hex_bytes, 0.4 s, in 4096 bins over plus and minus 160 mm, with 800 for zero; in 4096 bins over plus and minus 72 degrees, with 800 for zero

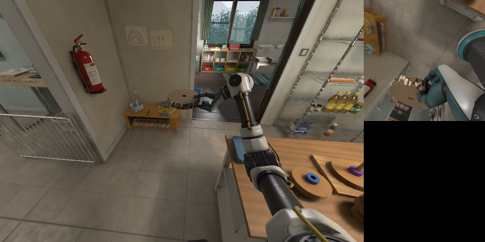R 76 320 597, -93 8 35, 7 100 -3, 15, tips 15 26 125, 15 67 125, 7 45 63, -10 43 56, -22 42 51. Base. Head -20 36. Camera 706, 0 60 80, 100 0 0

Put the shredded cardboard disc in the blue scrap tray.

807803809800800800FFF800800800800800800800800800800800800800800800B9D7F4784800800
